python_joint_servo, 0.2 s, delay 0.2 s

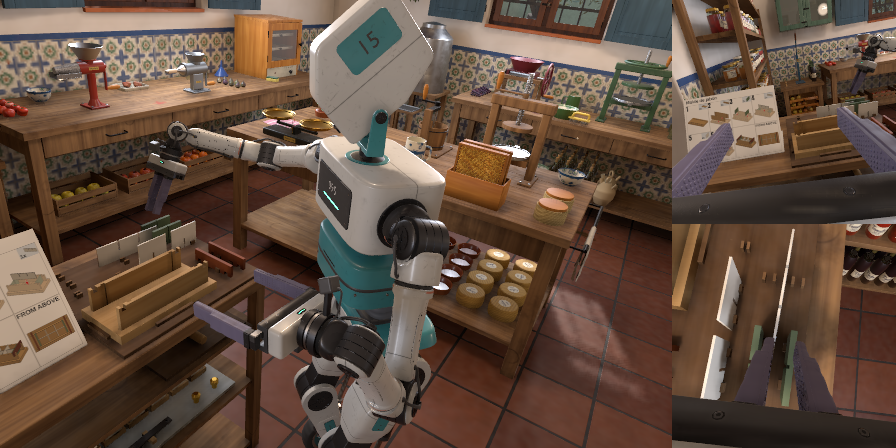R joints 42 63 -19 65 -99 86 -49, 535 -537 130, 36 27 -89, 59 -81 0, 24. L joints 12 22 40 124 -80 93 -34, 420 257 348, 56 -82 -9, -82 -57 -2, 128. Torso joints 378. Base. Camera 539 938 853, -36 -81 -46, -93 35 10
right.servo_j([0.725, 1.100, -0.337, 1.128, -1.729, 1.494, -0.861])
right.gripper.move(0.024)
left.servo_j([0.214, 0.392, 0.703, 2.167, -1.394, 1.616, -0.587])
left.gripper.move(0.128)
torso.move(0.378)
base.move(0.000, 0.000, 0.000)

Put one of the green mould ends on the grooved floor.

right.servo_j([0.738, 1.104, -0.343, 1.055, -1.730, 1.492, -0.933])
